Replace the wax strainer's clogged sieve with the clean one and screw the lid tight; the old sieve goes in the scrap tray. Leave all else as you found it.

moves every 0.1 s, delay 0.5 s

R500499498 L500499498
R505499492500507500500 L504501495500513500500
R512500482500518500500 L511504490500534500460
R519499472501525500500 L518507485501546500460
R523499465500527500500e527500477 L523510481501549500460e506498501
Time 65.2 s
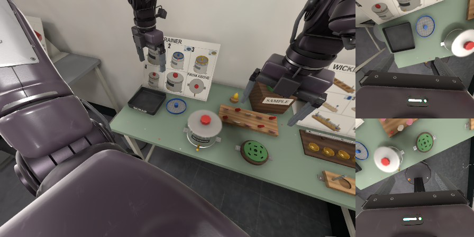C552 R558569307500600500576500436110e560482223 L475577376500600500577500436110e431499313

R524499464500527500500e534505479 L526511479500550500473e506501505
R523500467500527500500e534508480 L527512479500550500500e505506510
R519500473499522500500e529509485 L527513480500550500500e506506510
R512500480499516500500e522508491 L526513480500550500500e507506510
R506500488499509500500e513505496 L526513479500550499500e509506511
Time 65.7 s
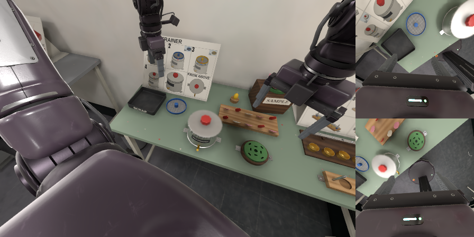C552 R565569299500600500555500417110e564481217 L481580371500600500534500406086e433497312

Re504502501 L526513478499549499500e510506512
R500499498 L526512478500549500500e513507513
L527512478500550500500e515507513
R501500498 L527513478500550500500e517507512
L527513479500550499500e518507512
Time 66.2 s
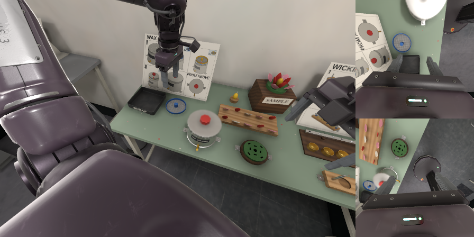C552 R574569285499600500518500402110e580485206 L495587361499600500443500418066e435499316

L527512479500550499500e519509514
L527512479500549500500e521513516
L526514479500549500500e523513515
L526515480500550499500e524509510
L523514482500541499500e523507507
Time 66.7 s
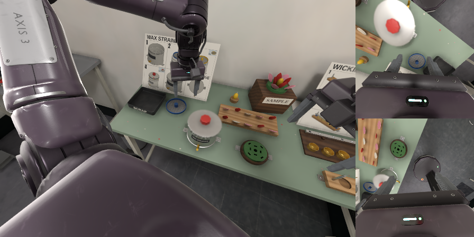C552 R574569284500600499517499402110e581485206 L510595350499600500400499499066e442502322

L519513484500528500500e520510508
L513511488500515500500e515510508
L507510493
L503507497500501499500
hold
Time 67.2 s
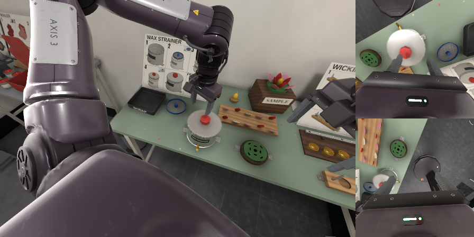C552 R574569284500600499517499402110e581485206 L524603339500600500440500580066e453508329

hold
L499499498
hold
hold
hold
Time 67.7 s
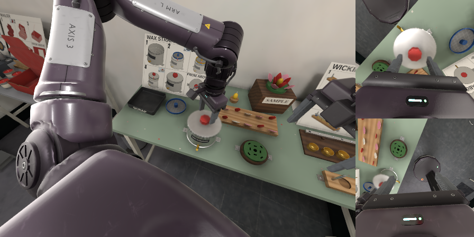C552 R574569284500600499517499402110e581485206 L529608335500600500457500590066e459511332

hold
hold
R499499498 L499498498
R499499497
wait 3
L500512499
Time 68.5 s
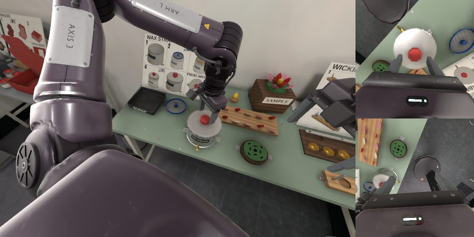C552 R574569284500600499517499402110e581485206 L529608335500600500457500590066e459511332

L500523500
L500524500
L501518499
L500510499
hold
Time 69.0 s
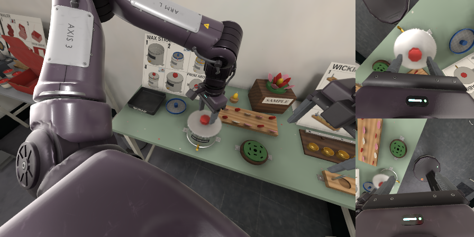C552 R574569284500600499517499402110e581485206 L529608335500600500457500590066e459511332

hold
L500499498500500500466
hold
L500499499
hold
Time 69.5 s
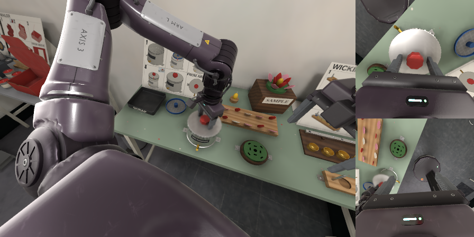C552 R574569284500600499517499402110e581485206 L529619335500600500457500590066e462515334

hold
hold
hold
hold
L499499498500477500500
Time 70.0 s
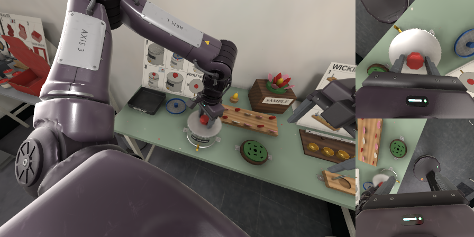C552 R574569284500600499517499402110e581485206 L530619335500600500457500590055e462515334

L499499498500454500500e499510505
L500499498500445500500
L500499498500445500500
L500499498500445500500e500511505
L500499498500445500500
L500499498500446500500e502503501
L500499498500446500500
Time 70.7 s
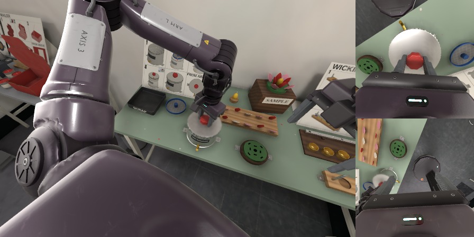C552 R574569284500600499517499402110e581485206 L529619335500600500437500578043e461517335

L500499498500446500500
L500499498500446500500e503498499
L500499498500446500500
L500499498500446500500e502499500
L500499499500446500500
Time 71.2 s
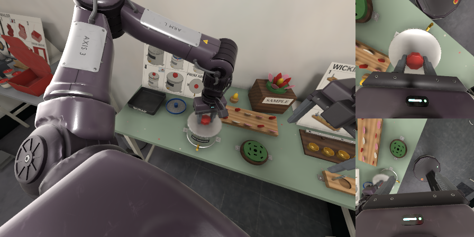C552 R574569284500600499517499402110e581485205 L529618335500600500403500474043e460521337

L500498499500445500500
L500498499500445500500e502497499
L500498499500450500510
L500499499500469500500
L500499499500489500500
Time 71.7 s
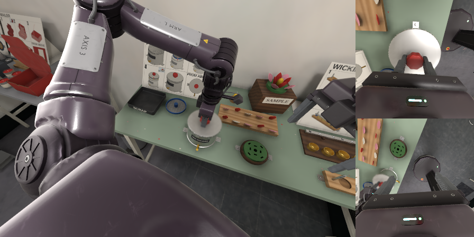C552 R574569284500600499517499402110e581485206 L529618335500600500472500404043e460521337

hold
hold
hold
L500499498500504500500
L500499499500522500500
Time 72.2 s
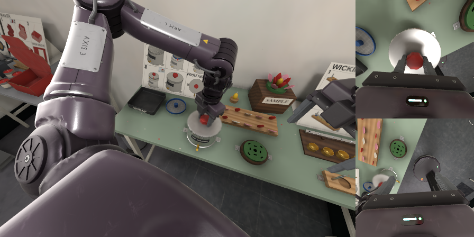C552 R574569284500600499517499402110e581485206 L529618335500600500557500418043e460521337

L500499499500541500500
L500499499500550500500
L500499499500552499500
L499499498500551499500
L499499498500551500500e505493496
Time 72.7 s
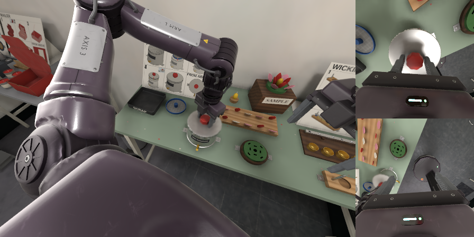C552 R574569284500600499517499402110e581485206 L529618335500600500557500418053e460521337

L499499499501552500500
R500499499 L500500499501552500500e503500500
L500499499500552500500
L500499499500551500500e502502501
L500499499500551500500e501503502
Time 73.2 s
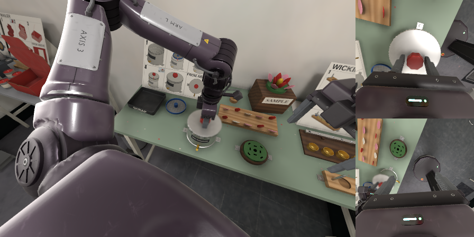C552 R574569284500600499517499402110e581485206 L529618336500600500481500402053e462515334

L499500499500552500500
L499499499500552500500e502501500
L499499498500552500500
L500500499500551500500e501503502
L500499499500551499500e501504502
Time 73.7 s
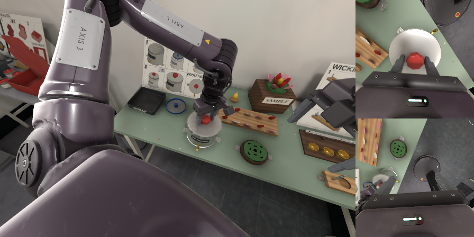C552 R574569284500600499517499402110e581485206 L530618335500600500405500470053e462514334

L499499499500551500500
L499499499500552500500e501501501
L500499499500552500500
L500500499500551500500e501503502
L500499499500552500500e501503502
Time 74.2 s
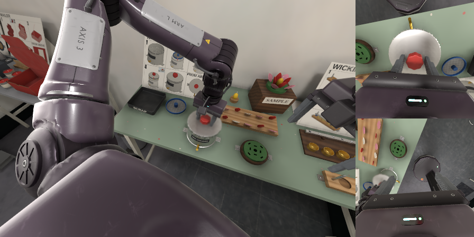C552 R574569284500600499517499402110e581485206 L530618335500600500422500563053e463514334

L499499499500552500500
L500499499500552499500e501501500
L500499498500548500500e500504502
L499500499500529500500
L500499499500510500500
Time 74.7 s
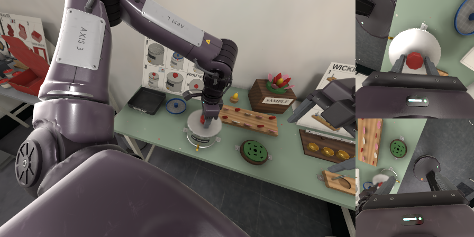C552 R574569284500600499517499402110e581485206 L529618335500600500499500600053e463514334

hold
L500499499500500500479
hold
hold
hold
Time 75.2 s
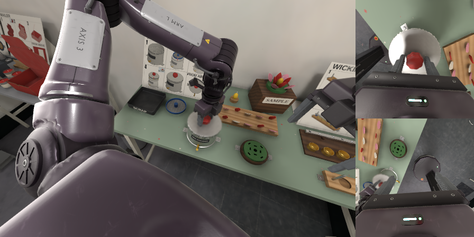C552 R574569284500600499517499402110e581485206 L529618335500600500580500560053e462514334

hold
hold
hold
hold
L500499499501478500500
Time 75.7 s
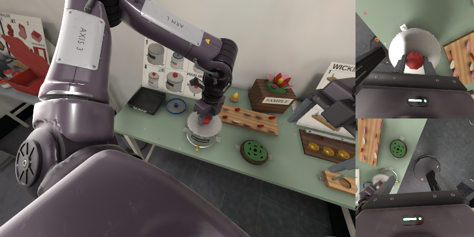C552 R574569284500600499517499402110e581485206 L529618335500600500581500558044e462514334

L500499499501456500500
L500499499500449500500e498511506
L500499499500449500500
L500499499500449500500
L500499499500449500500e498510505
L500499499500448500500
L500499499501448500500
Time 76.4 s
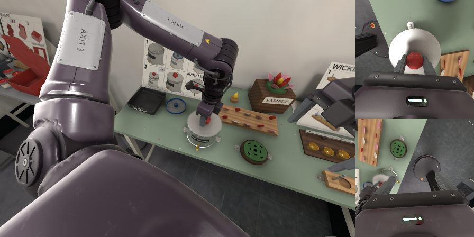C552 R574569284500600499517499402110e581485206 L529618335499600500550500587043e462515334

L500499499501449500500e502500500
L500499499500449500500
L500499498500448500500e503499500
L500499498500448500500
L500499498500449500500
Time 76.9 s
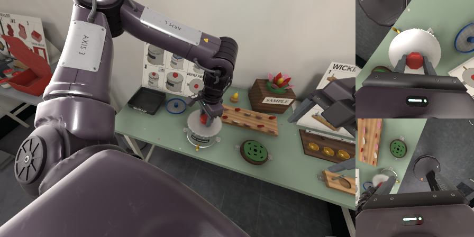C552 R574569284500600499517499402110e581485206 L529617335500600500456500590043e460520337

L500499498500449500500e503499499
L500499498500449501500
L500499498500449501500
L500499498500448500500e504498499
L500499498500448500500
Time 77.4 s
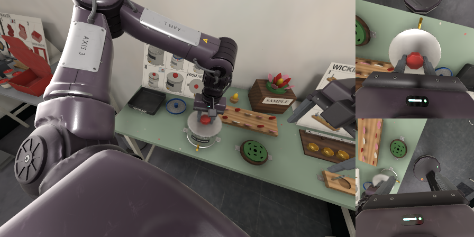C552 R574569284500600499517499402110e581485206 L530618335500600500401500513043e460521337

L500499498500449500500
L500500499500449500500e503499499
L500500499500449500500
L500500499500449500500
L500500499500448500500e503499500
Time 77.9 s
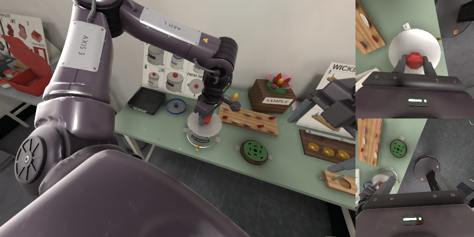C552 R574569284500600499517499402110e581485206 L529617335500600500434500425043e460520337

L500500499500452500510
L500500499500470500500
hold
hold
L500499498500504500500
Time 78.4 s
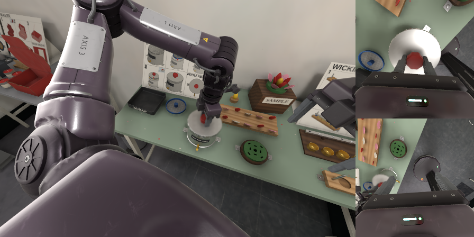C552 R574569284500600499517499402110e581485206 L529617335500600500526500403043e460521337

L500499498500522500500
L500499499500542500500
L499499499500550500500
L500499499500551500500
L500499499500552500500
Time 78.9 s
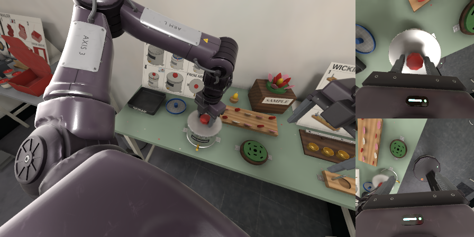C552 R574569284500600499517499402110e581485206 L529618335500600500559500419053e460521337

L499499499500552500500e504493496
L499499499500551500500e502497498
L500499498500551500500e501502501
L500499498500552499500
L500499499500552499500e502500500
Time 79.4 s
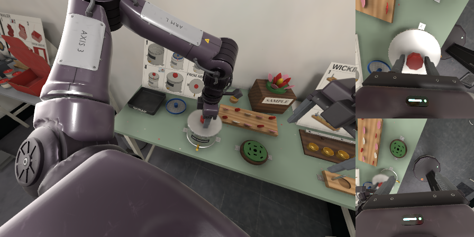C552 R574569284500600499517499402110e581485206 L530618335500600500491500400053e462516335

L500499499500551500500e502502501
L499499499500551500500
L500499499500552500500e502501501
L500499499501552500500
L499500499500552500500e502502501
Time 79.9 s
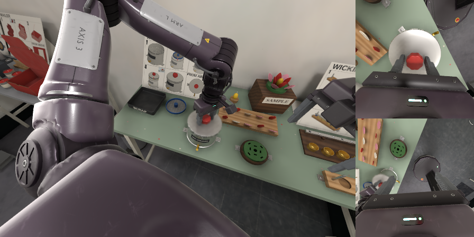C552 R574569284500600499517499402110e581485206 L529617335500600500408500461053e462514333

L500499499500552500500e500504502
L499500499500551499500
L500499499500551499500e501501501
L500499499500552500500e502501501
L499500499500552500500e503502501
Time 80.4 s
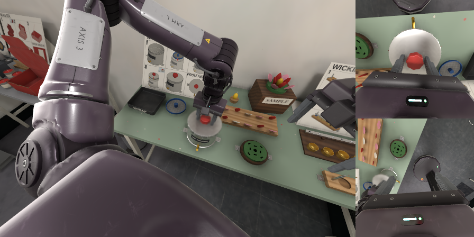C552 R574569284500600499517499402110e581485206 L529617335500600500417500555053e463513333

L500499499500551500500e502502501
L500499498500551500500
L500499498500552500500e502500500
L499499499500548500500e501503502
L499500499500530500500
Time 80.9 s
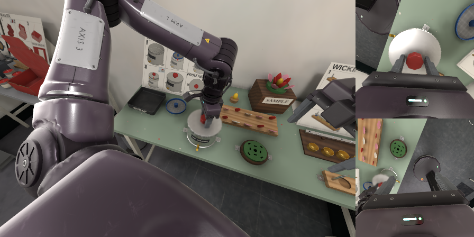C552 R574569284500600499517499402110e581485206 L529617335500600500490500599053e462514334

hold
hold
L500499499500500500479
hold
hold
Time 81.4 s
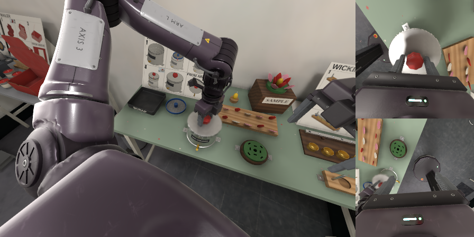C552 R574569284500600499517499402110e581485206 L529617335500600500579500562053e462514334

L499499499
hold
hold
hold
hold
L500499499501478500500
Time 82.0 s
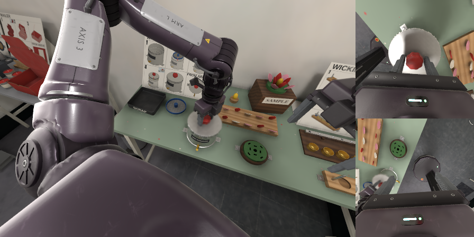C552 R574569284500600499517499402110e581485206 L530617335500600500581500558051e462514333

L500498499501456500500e499509505
L500498499500449500500
L500498499500449499500
L500498499500449500500e498510505
L499497499500448500500
L499497499500448500500
L500497499500449500500e502500500
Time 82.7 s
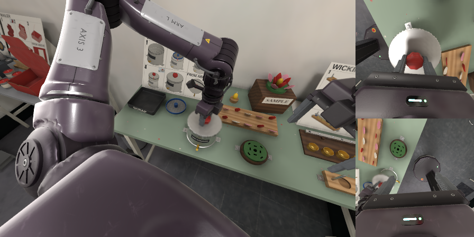C552 R574569284500600499517499402110e581485206 L529617335499600500558500581043e462515334

L500497499500449500500
L500497498500449500500
L500496498500449500500e503498499
L500496498500448501500
L500496498500448501500
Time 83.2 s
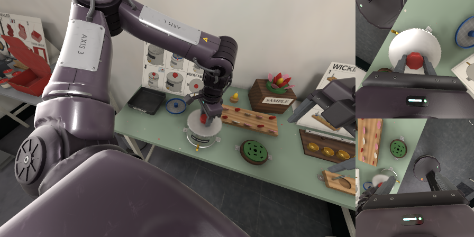C552 R574569284499600499517499402110e581485205 L529617335500600500465500593043e460520336

L500496498500449500500e502498499
L500496498500449500500
L500495498501449500500
L500495498500449500500e503498499
L500495498500448500500
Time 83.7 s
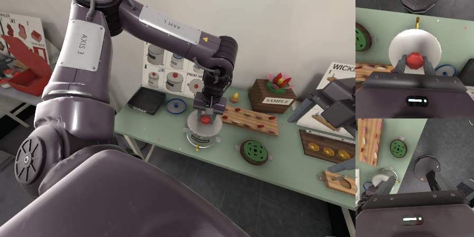C552 R574569284500600499517499402110e581485205 L529617335500600500403500523043e460520336

L500495498500448500500
L500495498500449500500e502498499
L500495499500449500500e503497498
L501495499500449500500e502499499
L501494499500448500500e503497499
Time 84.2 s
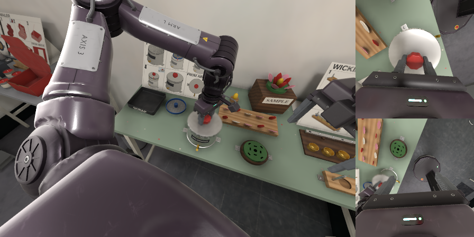C552 R574569284500600499517499402110e581485205 L529617335500600500427500432043e460520336

L501494499500452500500e502497499
L500495499501470500500e501500500
hold
L499500498500499500500
hold
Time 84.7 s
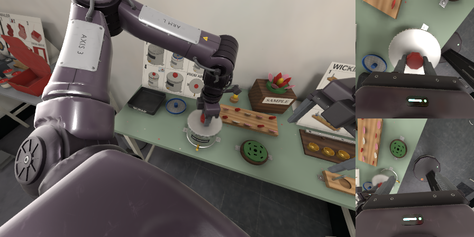C552 R574569284500600499517499402110e581485205 L529616335500600500516500401043e460520336

L499497499
L495484500
L488472501
L471473505e471486490
L454482509e458490488
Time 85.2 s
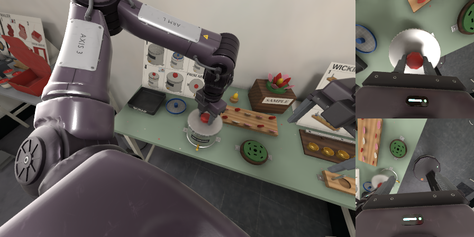C552 R574569284500600499517499402110e581485206 L530615335500600500558500419043e460519336

L446493511e453495487
L445501512e456498485
L446506512e458502483
L449511511e463504483
L455522509e471509488
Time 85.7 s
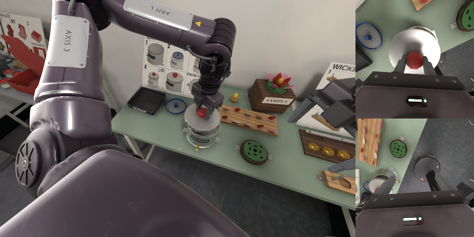C552 R574569284499600499517499402110e581485205 L526608336500600500558500419043e451515333

L463533507e479517496
L479544503
L492550501
L498548500
L500540499
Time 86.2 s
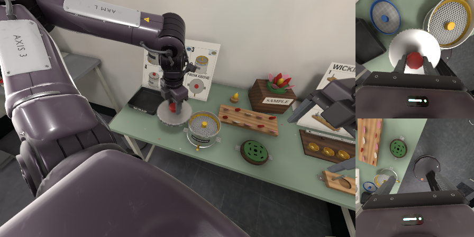C552 R574569284500600499517499402110e582485206 L497607343501600500558499419043e426516325

L500527498
L500515499501500500513
L500506499
hold
hold
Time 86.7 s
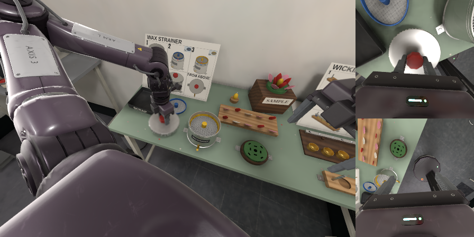C552 R575569284500600499517499402110e582485206 L484632346500600500558500419043e423524328

hold
L500500499
hold
hold
hold
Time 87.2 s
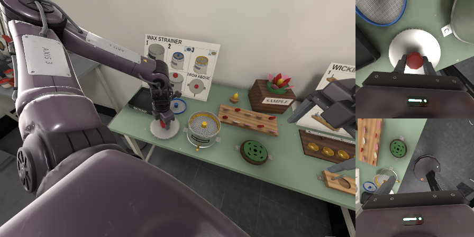C552 R574569284500600499517500402110e582485206 L485640346500600500558500419043e427527331

hold
hold
L500485499
L501470498500501500488
L505460497500502500500
